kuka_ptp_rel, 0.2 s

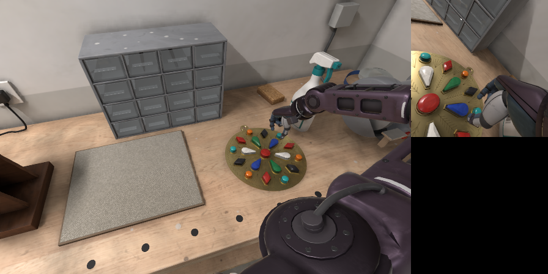R joints 61 110 -90 97 96 -30 2, 297 -564 929, -8 2 -100, 96 -28 -8, 20, tips 12 17 105, 12 63 106, 5 36 62, -9 34 55, -18 33 50. Torso joints 685. Base. Head -43 46. Camera 107 -59 1407, 51 -47 -72, -68 -73 0

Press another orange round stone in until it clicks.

PTP_REL {A1 1.01, A2 -4.22, A3 1.69, A4 -0.95, A5 2.08, A6 -2.27, A7 -6.51}
GRIP(19.6)
